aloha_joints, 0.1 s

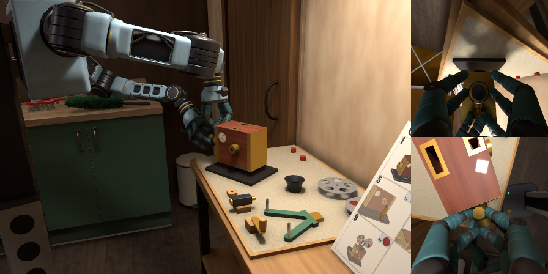R joints 74 24 -86 83 71 -94 -115, 503 -115 143, -2 -17 -99, -99 11 0, 15, tips 18 -17 131, 19 15 131, -19 6 128, -19 -6 128. L joints 41 20 -66 82 73 -41 -127, 492 -87 85, 17 -75 -64, 97 23 0, 36, tips 19 26 131, 19 -26 131, -19 -26 131, -19 27 131. Torso joints 826. Base. Camera -81 -1028 456, 48 82 -31, 85 -52 -5
[0.714, 0.354, -1.152, 1.426, 1.267, -0.722, -2.220, 0.32, 0.019, 0.026, 0.131, 0.019, -0.026, 0.131, -0.019, -0.026, 0.131, -0.019, 0.027, 0.131, 1.287, 0.420, -1.499, 1.443, 1.245, -1.646, -2.010, 0.14, 0.018, -0.017, 0.131, 0.019, 0.015, 0.131, -0.019, 0.006, 0.128, -0.019, -0.006, 0.128, 0.826, 0.000, 0.000, 0.000]

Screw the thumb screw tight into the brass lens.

[0.713, 0.355, -1.152, 1.427, 1.265, -0.721, -2.218, 0.32, 0.019, 0.026, 0.131, 0.019, -0.026, 0.131, -0.019, -0.024, 0.130, -0.019, 0.027, 0.131, 1.314, 0.479, -1.557, 1.575, 1.222, -1.589, -2.343, 0.01, 0.019, -0.008, 0.128, 0.019, 0.006, 0.129, -0.019, 0.005, 0.127, -0.019, -0.005, 0.127, 0.826, 0.000, 0.000, 0.000]
